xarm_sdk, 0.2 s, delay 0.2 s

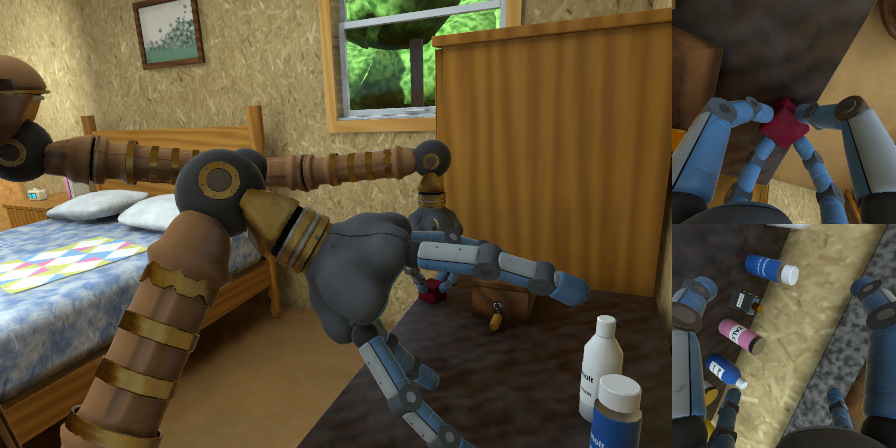R 659 -492 238, 77 -33 -54, 22 -67 71, 195, tips 0 -110 179, 109 0 179, 0 109 179, -109 0 179. L 899 61 44, 0 0 -100, -92 -40 0, 43, tips 0 32 178, 31 0 177, 0 -31 178, -31 0 178. Camera 425 -836 473, 26 93 -27, 96 -29 -7
right.set_servo_cartesian([659.5, -491.5, 238.2, 127.2, -26.3, 48.3])
right.set_gripper_position(850)
right.move_thumb(0.0, -109.6, 178.9)
right.move_index(109.5, 0.0, 179.0)
right.move_middle(0.0, 109.5, 179.0)
right.move_ring(-109.5, 0.0, 179.0)
left.set_servo_cartesian([899.2, 60.9, 43.7, 179.8, 0.1, -66.6])
left.set_gripper_position(187)
left.move_thumb(0.0, 31.7, 177.6)
left.move_index(31.2, 0.2, 177.5)
left.move_middle(0.1, -30.9, 177.9)
left.move_ring(-31.3, 0.4, 177.8)

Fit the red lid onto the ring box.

right.set_servo_cartesian([659.6, -491.5, 238.1, 127.2, -26.3, 48.3])
right.move_index(109.4, 0.0, 179.0)
right.move_middle(0.0, 109.4, 179.0)
right.move_ring(-109.4, 0.0, 179.0)
left.set_servo_cartesian([899.0, 61.1, 43.0, 179.8, 0.1, -66.6])
left.set_gripper_position(201)
left.move_thumb(0.0, 33.9, 177.4)
left.move_index(32.9, 0.2, 177.4)
left.move_middle(0.1, -32.6, 177.8)
left.move_ring(-33.1, 0.3, 177.7)
